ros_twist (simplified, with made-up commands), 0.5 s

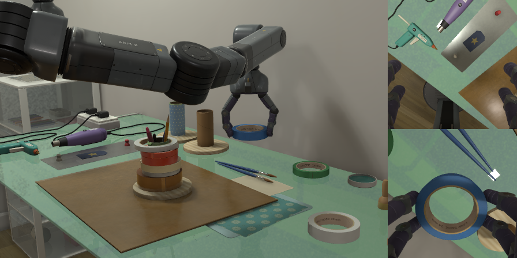R 653 -624 91, 1 0 -100, -7 100 0, 94, tips 22 -58 176, 22 55 176, -22 54 176, -22 -57 176. L 616 -32 297, 0 0 -100, 0 -100 0, 151, tips 22 88 176, 22 -88 176, -22 -88 176, -22 88 176. Camera -786 -732 457, 95 18 -24, 18 -98 -3

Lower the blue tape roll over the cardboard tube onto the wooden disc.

right_twist: {linear: {x: 0.095, y: 0.138, z: 0.150}, angular: {x: 0.00, y: 0.01, z: -0.09}}
right_gripper: {position: 0.079}
right_thumb: {thumb_x: 0.000, thumb_y: 0.000, thumb_z: 0.000}
right_index: {index_x: 0.000, index_y: 0.000, index_z: 0.000}
right_middle: {middle_x: 0.000, middle_y: 0.000, middle_z: 0.000}
right_ring: {ring_x: 0.000, ring_y: 0.000, ring_z: 0.000}
left_twist: {linear: {x: 0.000, y: 0.000, z: 0.000}, angular: {x: 0.00, y: 0.00, z: 0.00}}
left_gripper: {position: 0.151}
left_thumb: {thumb_x: 0.000, thumb_y: 0.000, thumb_z: 0.000}
left_index: {index_x: 0.000, index_y: 0.000, index_z: 0.000}
left_middle: {middle_x: 0.000, middle_y: 0.000, middle_z: 0.000}
left_ring: {ring_x: 0.000, ring_y: 0.000, ring_z: 0.000}
